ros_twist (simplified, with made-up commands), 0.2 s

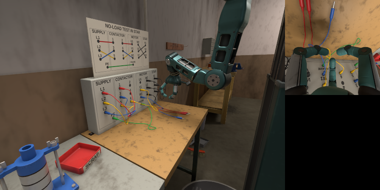R 379 -85 126, 18 22 -96, 21 94 26, 24, tips 0 -20 137, 18 10 137, -18 10 137. Base. Camera 47 667 381, 56 -79 -27, -82 -57 -4

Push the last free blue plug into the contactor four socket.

twist: {linear: {x: -0.046, y: -0.011, z: -0.055}, angular: {x: -0.28, y: 0.82, z: 0.96}}
gripper: {position: 0.024}
thumb: {thumb_x: 0.000, thumb_y: 0.000, thumb_z: 0.000}
index: {index_x: 0.000, index_y: 0.000, index_z: 0.000}
middle: {middle_x: 0.000, middle_y: 0.000, middle_z: 0.000}
cmd_vel: {linear: {x: 0.000, y: 0.000}, angular: {z: 0.00}}
